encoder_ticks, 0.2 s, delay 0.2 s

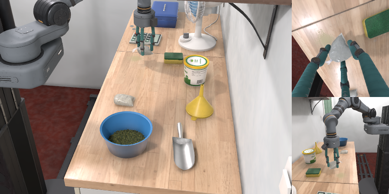R joints -58 7 63 67 -16 58 102, 440 503 73, 1 0 -100, 91 40 0, 59. Torso joints 887. Camera 622 -1028 881, -9 81 -58, 99 11 0
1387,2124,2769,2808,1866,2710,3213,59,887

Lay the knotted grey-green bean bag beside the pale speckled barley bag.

1380,2156,2712,2940,1900,2616,3246,57,887
